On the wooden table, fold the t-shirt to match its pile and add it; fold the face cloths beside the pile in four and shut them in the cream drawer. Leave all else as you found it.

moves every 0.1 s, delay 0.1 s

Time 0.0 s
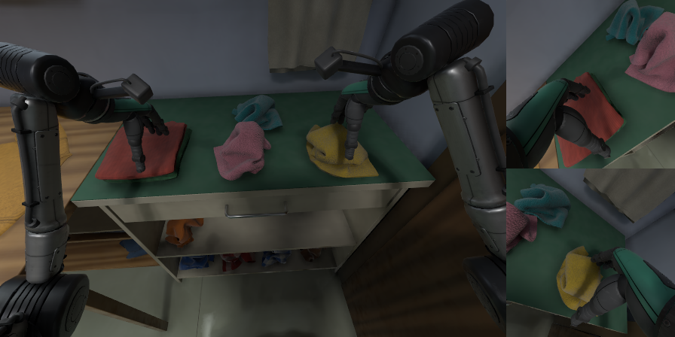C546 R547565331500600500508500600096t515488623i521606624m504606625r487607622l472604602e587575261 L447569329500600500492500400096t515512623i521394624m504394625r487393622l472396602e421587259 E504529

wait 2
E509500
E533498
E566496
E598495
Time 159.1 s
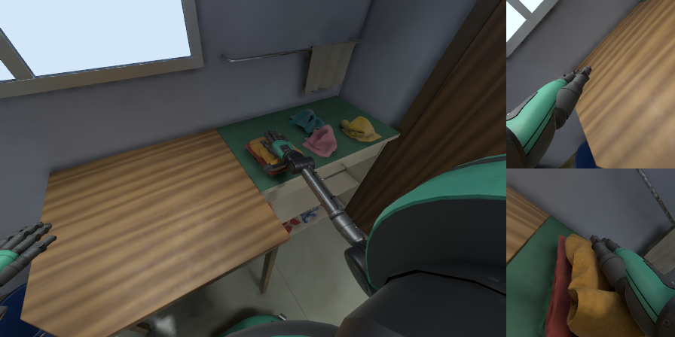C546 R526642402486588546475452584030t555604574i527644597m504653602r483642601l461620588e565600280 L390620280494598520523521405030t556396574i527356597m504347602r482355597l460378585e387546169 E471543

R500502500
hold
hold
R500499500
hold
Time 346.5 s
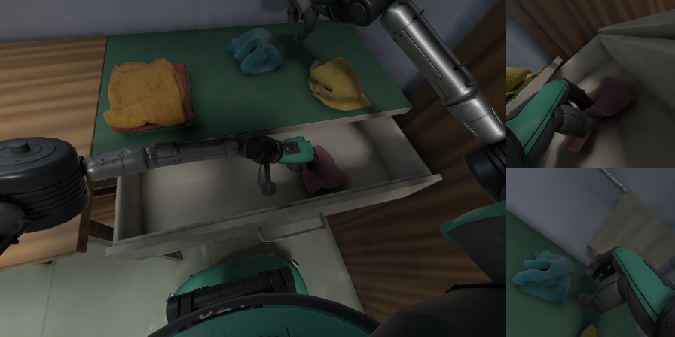C562 R532564378485591540474458587034t515522625i521571625m504572625r488572621l473574609e603558281 L547626315540591509411541480006t517463624i520440625m505443626r488448622l472446609e437561272 E486549

hold
hold
hold
L500501500
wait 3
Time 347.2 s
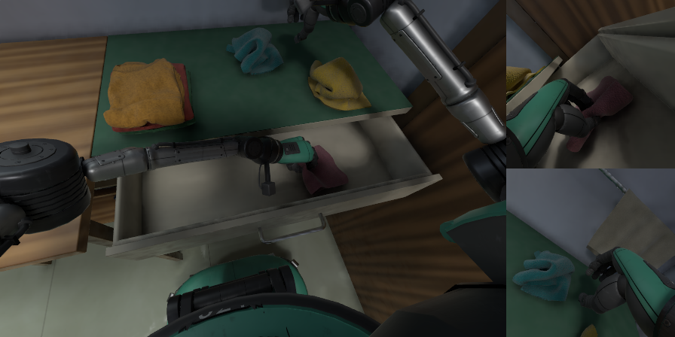C562 R532564378485591540474458587034t515522625i521571625m504572625r488572621l473574609e604558281 L547626315540591509411541480006t517463624i520440625m505443626r488448622l472446609e437561272 E486549

hold
L500500500500500500500t502470486i501516494m500510495r500499500l500498501
Lt500488495i501505498m499500498r499492500l499492501
Lt498507499i501494500m499490499r500488500l500488501
Lt498512500i500491500m499488499r500484500l501486500
Lt497514500i500491500m500489500r500489499
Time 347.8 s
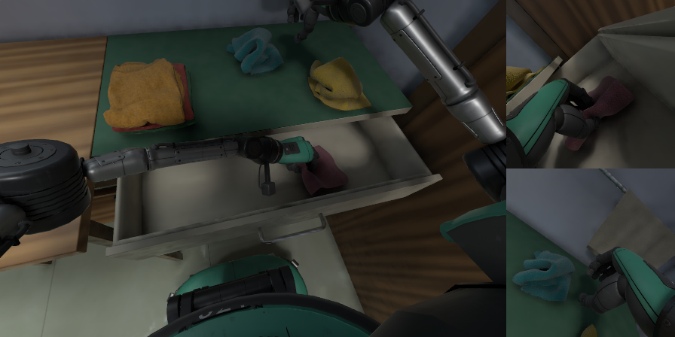C562 R532564378485591540474458587034t515522625i521571625m504572625r488572621l473574609e604558281 L547626315540591509411541480014t517466624i521437625m504438625r487439622l471437610e437562271 E486549

Lt498511501i500493501l501493499
Lt499503500i500498500m500498500
Lm500501500
Lt500498500
Lt501495500i500501500m500500501r500504500l500504500
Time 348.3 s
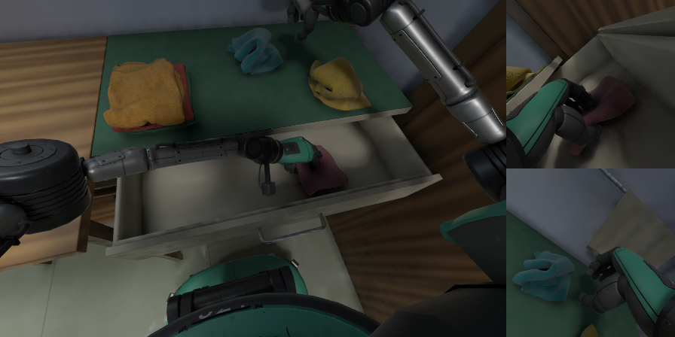C562 R532564378485591540474458587034t515522625i521571625m504572625r488572621l473574609e604558281 L547626315540591509411541480032t515477624i521430625m504430625r487430621l473428609e437562271 E486549

L500500500t501489499i500504500m500501500
Lt501485497i500507499m500502499
Lt501489497m500503499r500503500l500503500
Lt500497499r500503500l500503500
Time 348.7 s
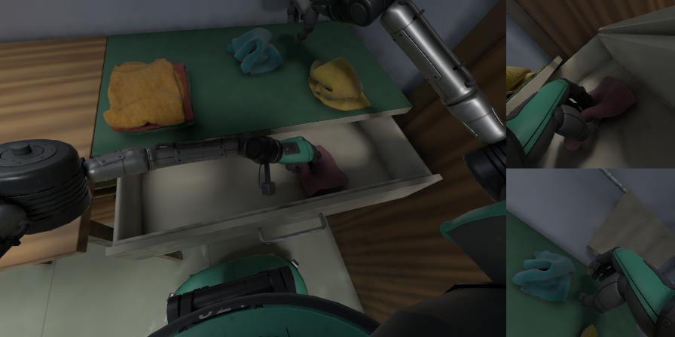C562 R532564378485591540474458587034t515522625i521571625m504572625r488572621l473574609e604558281 L547626315540591509411541480018t516465623i521434625m504432625r487434621l473432609e437562271 E486549

Lt500502501i500501500l500503500
L496499499t500503501i499500500l500501500
L488498497t500506501i500498500m500499500r500497501l500497500
L481495495t500509502i500495501m500497501r500493500l500493500
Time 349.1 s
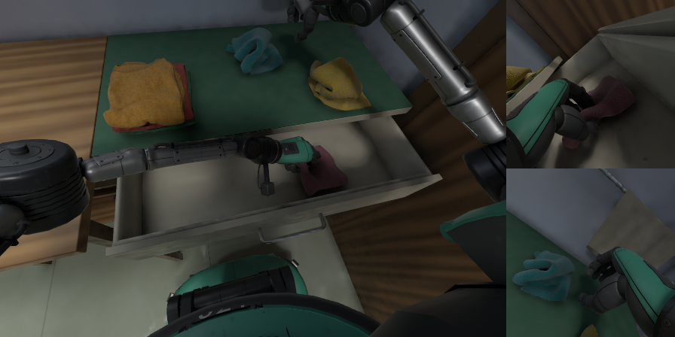C562 R532564378485591540474458587034t515522625i521571625m504572625r488572621l473574609e603558281 L546626315540591509411541480019t515467623i521434625m504433624r487436621l472435609e436562271 E486549

L478489493t500510501i500495501m500496501r500492500l500492500
L479481493
L483474494e478471505
L486470495500499499500e482466507
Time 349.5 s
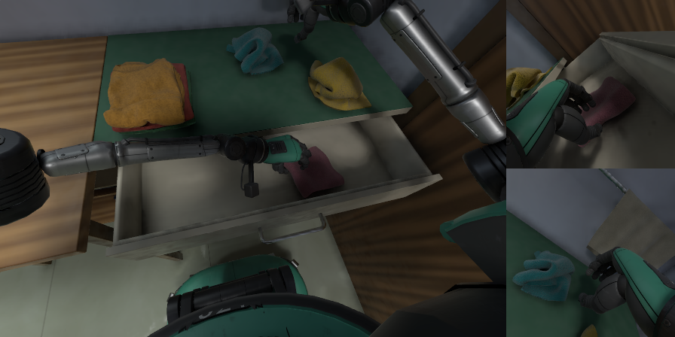C562 R532564378485591540474458587034t515522625i521571625m504572625r488572621l473574609e604558281 L537620312540591510411541480033t515477624i521429626m504429625r487428621l472427609e426556271 E486549

L487469495e484464505
L488470495500499499500
L490469495500498499500
L491469495500498499500
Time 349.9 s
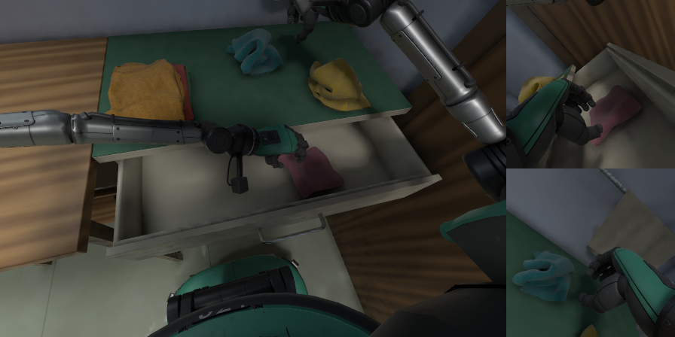C562 R532564378485591540474458587034t515522625i521571625m504572625r488572621l473574609e604558281 L531608310541591511412542478034t515478624i521429626m504429625r487428621l472426609e419541274 E486549

L493467496500499499500
L495470496500499499500
L497476497500499499500
L498485498
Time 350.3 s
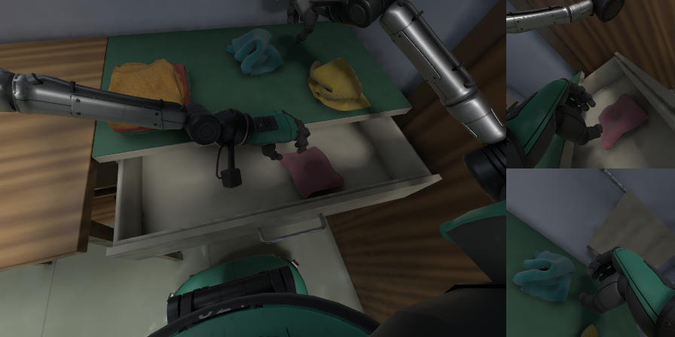C562 R532564378485591540474458587034t515522625i521571625m504572625r488572621l473574609e604558281 L528594308542590512413544476034t515478624i521429626m504429625r487428621l472426609e416525274 E486549

L500493499
hold
hold
hold
Ri500502500
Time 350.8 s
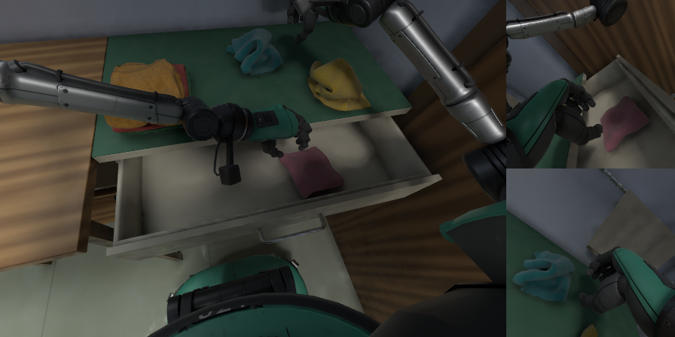C562 R532564378485591540474458587034t515522625i521571625m504572625r488572621l473574609e603558281 L528592308542590512413544476034t515478624i521429626m504429625r487428621l472426609e416521274 E486549

Rt500493501i499509502m500493497r500496498l500499500
Rt500481502i497521502m501478480r501479487l502487496
Rt500473500i495525500m502472460r502468466l505471483
Rt500473497i495524496m501481459r502473456l506466461
Ri497515496m500494471r501489461l504480460
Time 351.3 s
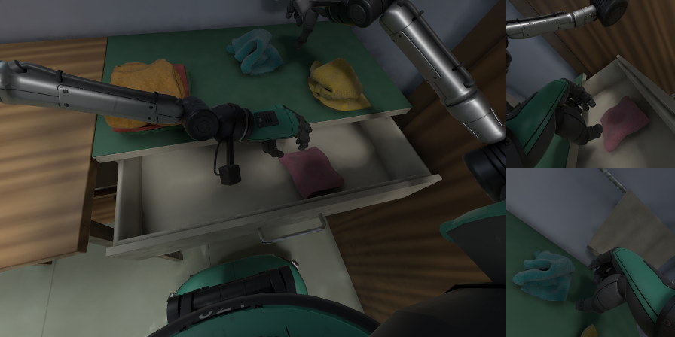C562 R532564378485591540474458587051t515504626i518591628m505549605r489551607l475559604e603558281 L528592308542590512413544476034t515478624i521429626m504429625r487428621l472426609e416521274 E486549

Rm501499489r501498481l501494469
Ri500502499m501500495
Rm501500497r500500498
R500500499500498499500t500501500i500499500r500501496l500500498 L497497499499499500500i500499500
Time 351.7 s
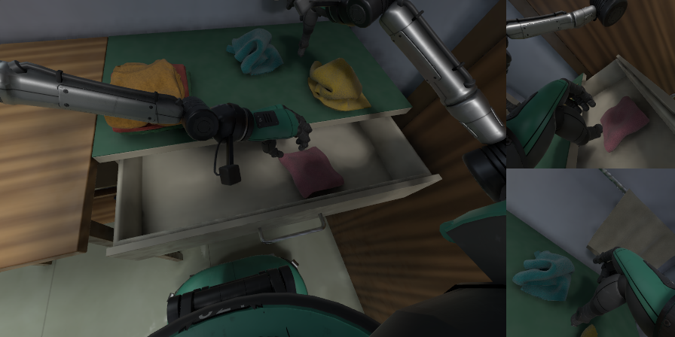C562 R532564378485591540474458587071t515488623i515606624m506543577r490539570l479539562e603558281 L528592308542590512413544476034t515478624i521429626m504429625r487428621l472426609e416521274 E486549

R499500499500495498500t500503501i500498501 L491492498499498499500
R499500498500491497500t500504502i500493502r500501498 L486487497499497499500t500501500m500499500r500499500l500499500
R498500497500488496500t500505502i500493502 L480484495498496499500
R499501497500486496500t500513503i500486503m500500499r500500499l500501499 L477482494497496499500t500501500i500499500m500498500l500499500
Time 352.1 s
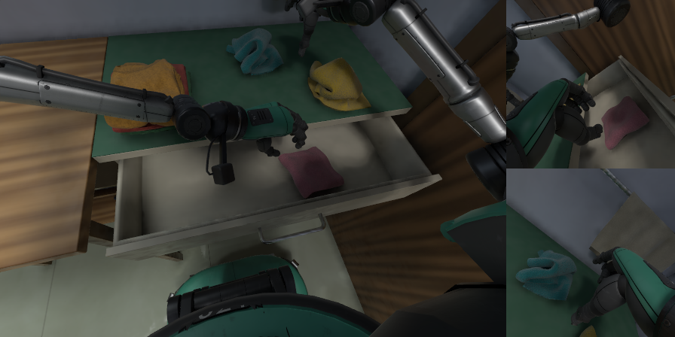C562 R531565378485591538466459585068t515490624i515603625m507543574r490540566l479539560e604557281 L525589307543590512415544473035t515478624i521428626m504429625r487428621l472426609e413517272 E486549

R498502498500485495500t500505500i500496500m500501500r499500500l501500500 L477482494496496499500m500499500l500499500
R497502498500485495500t500507499i500493499r499500500 L477482494496496499500t500501500i500499500m500499500r500499500l500499500
R497502497500485495500t500505499i500495499m500500501r500500501l500500501 L476483494497496499500i500499500
R497503497500485495500i500491500 L476484494497496499500t500502500i500499500m500499500r500498500l500499500
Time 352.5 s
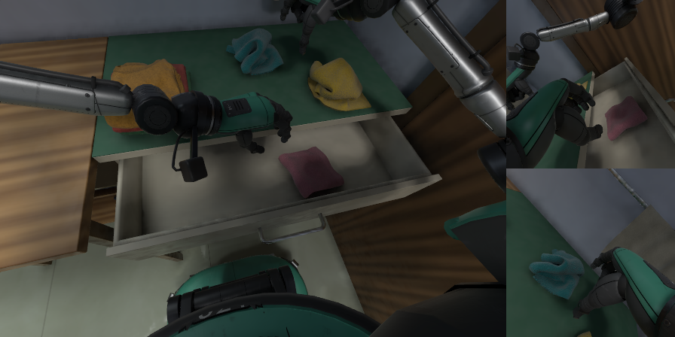C562 R531566377484592535448462576055t515498625i515592627m507544574r490540566l479539559e606554281 L516582305543589511417544467037t515479624i521428626m504427625r487427621l472425609e404511264 E486549

R497503497500485495500t500506499i500496500 L476485494496496499500
R496503497500485495500t500509499i500493499 L476486494496496499500i500499500m500499500l500499500
R496504497500485495500t500510500i500497500r500500499 L476487494496495498500
R496504498501485495500t500508500i500496500 L476488494496494498500
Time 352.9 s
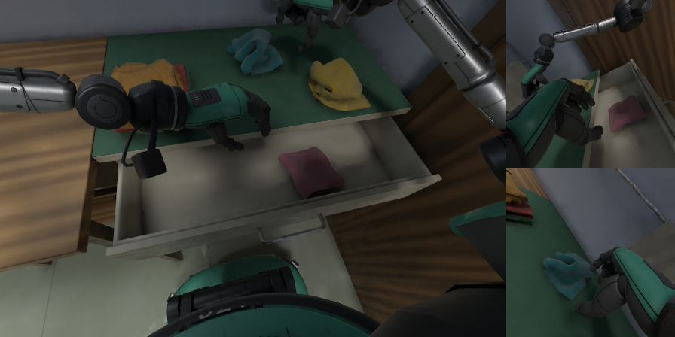C562 R529567375484594531428467561041t515508625i515584626m507543575r490540567l478539560e605553283 L504575302544589509421544458039t515480624i521426626m504426626r487425621l472424609e394511254 E486549

R495505497502486496500t500503500i500496500 L476488494495494498500e482500473
R495506496503486496500t500502500i500495500 L476489494494494497500e484501473
R494506497503485495500t500503500 L476490494494493497500e486502471
R493505497503485495500t501509499i501490499m500500498r500500499l501500499 L476489495494493498500
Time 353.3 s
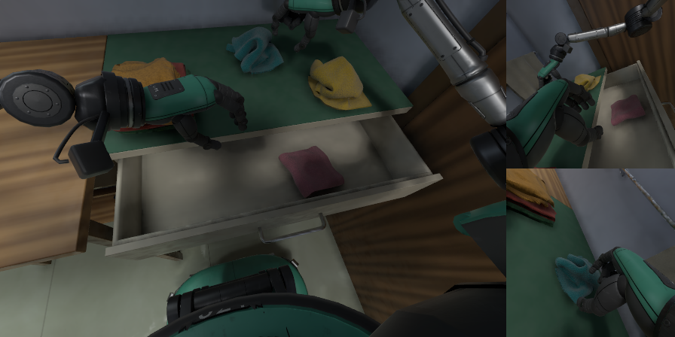C562 R527569373483594530414471542031t515515624i515578625m507543575r490540566l478539560e603553285 L494569299547588507427544448040t515480624i521426626m504426626r487425621l472424609e386510242 E486549

R493507496503485495500t500501500i500498500m499500500r500501500l501500500 L476491494494493498500
R493507496503486496500t500501500i500498500 L476491495494493497500
R493508496503486496500i499502500m500500501r500500501 L476491494494493497500
R493508497503485495500i500499500 L475491494494493498500
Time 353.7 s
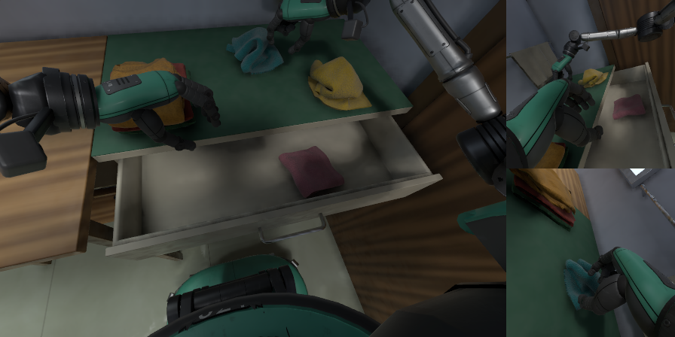C562 R524572372483594531405476521025t515518624i516573625m506543574r490540566l479539560e599554288 L483565297550586505435542436040t515480624i521426626m504426626r487425621l472424609e380512229 E486549

R493508497503485495500t500506499i500493499m500500499r500500499l500500499 L475492493494494498500
R494508497503486495500t500501500i499500500m500501500r500500499l500500499 L474493494494494497500
R495507497503486495500t500508499i500494499m500500499 L473492494494493497500e496519467
R495507498502486496500t500500501i500501500m500500501r500500501e489497508 L472493493494493497500
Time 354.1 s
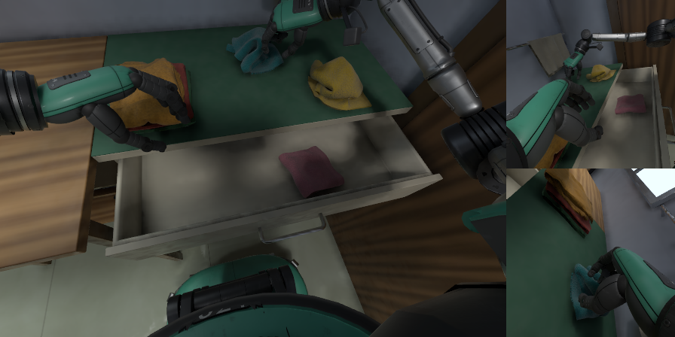C562 R521576371484594531401483498020t515521624i515570625m506543574r490540565l479539559e594555291 L472561294554584503444538427040t515480624i521426626m504426626r487425621l472424609e377517214 E486549

R496507499502487496500t500502500i500497500m500499500 L472494493494492497500
R497506499503489497500t500498501i500502501m500500501l500500501 L470494493494491495500
R497508499502492498500t500499500 L469495492493490493500
R497507500501494498500 L467495493493490492500
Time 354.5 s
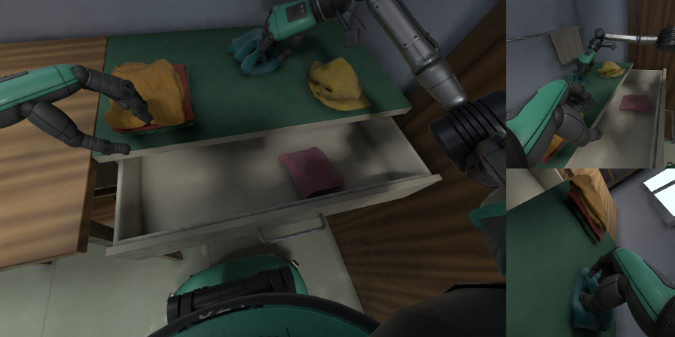C562 R519580370483593532403489479018t515523624i515570625m506543574r490540566l479539559e590555294 L460559292558581503456534417040t515481624i521426626m504426626r487425621l472424609e376526199 E486549

R497507501501494498500 L466495494493489492500
R498507502501494499500 L464496494494489492500
R498506502502495499500 L463496493494489491500
R498506502502495499500 L463496493493489491500
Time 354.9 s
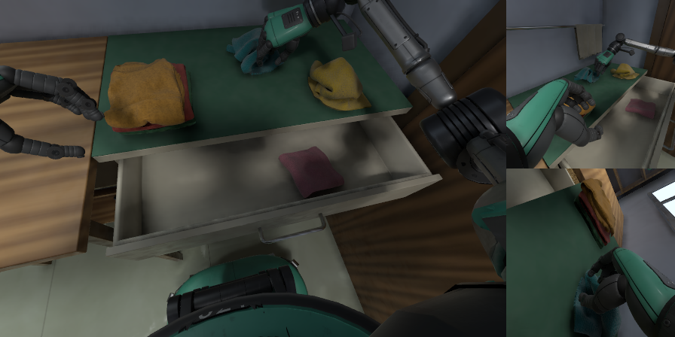C562 R518583371482593531405492469020t515522624i515571626m506543574r490540566l479539560e587555295 L445556289567574505474530408040t515481624i521426626m504426626r487425621l472424609e380535184 E486549

R498506502501494499500 L462496493493489492500
R498506503501495499500 L465497494494490493500
R499505502501496499500 L473498495495493494500
R500503501 L482499497497496496500
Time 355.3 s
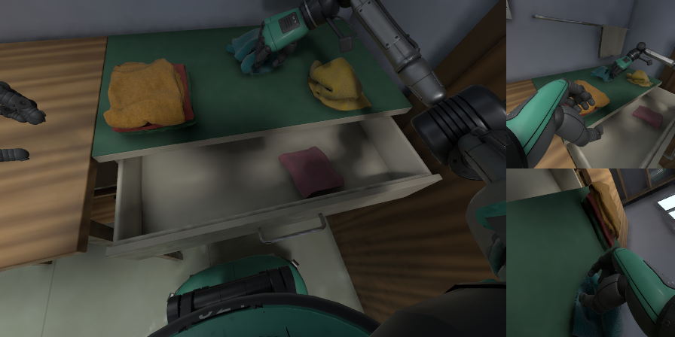C562 R517585372481593532408494462020t515522624i515571626m506543574r490540566l479539560e584555297 L430554286575565511494523403040t515481624i521426626m504426626r487425621l472424609e386540174 E486549

L492500499499498498500
hold
R500500500
hold
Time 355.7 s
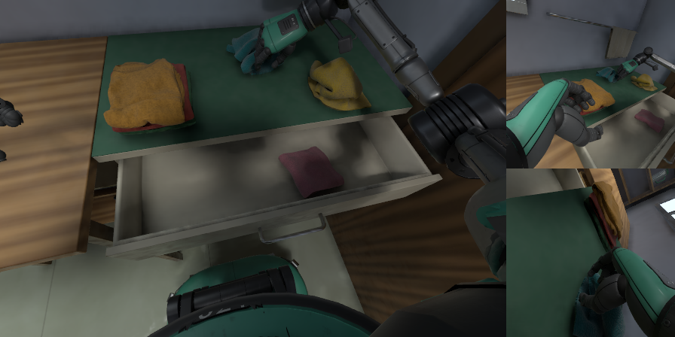C562 R517586372480593532409494460020t515522624i515571626m506543574r490540566l479539560e583555297 L425554285577563512498521402040t515481624i521426626m504426626r487425621l472424609e387541172 E486549

R499501501
R498502503499500499500
R497504506497500498500
R496506508496500498500
R496507509496501498500
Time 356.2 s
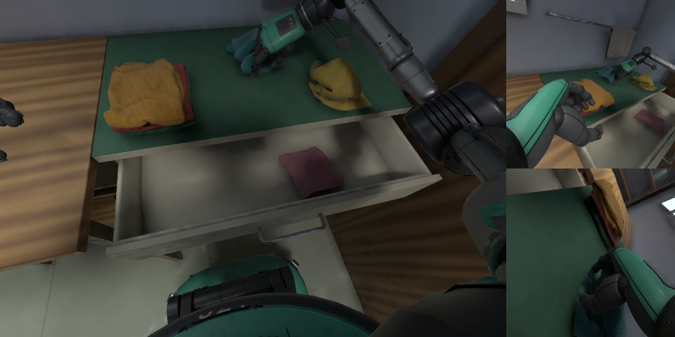C562 R516588374482594530408495460020t515522624i515571626m506543574r490540566l479539560e581554298 L425554285577563512498521402040t515481624i521426626m504426626r487425621l472424609e387541173 E486549

R496508508497501498500
R497508506
R498506504
R499504503500500500500
